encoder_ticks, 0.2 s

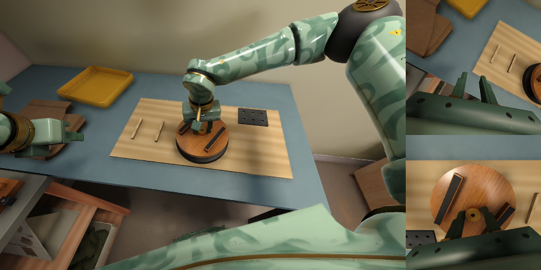R joints 110 23 -115 103 -109 81 -118, 468 -86 78, 1 -1 -100, 14 99 -1, 41. L joints 129 70 -122 138 88 -79 -89, 451 272 175, 49 -4 -87, -9 -100 0, 29. Torso joints 277. Camera 161 -16 500, 55 -13 -82, -23 -97 0
3296,2309,741,3217,809,2964,708,41,3517,2845,662,3619,3053,1148,1031,29,277

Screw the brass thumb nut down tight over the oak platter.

3297,2310,742,3217,809,2965,711,27,3517,2845,662,3619,3053,1148,1031,29,277
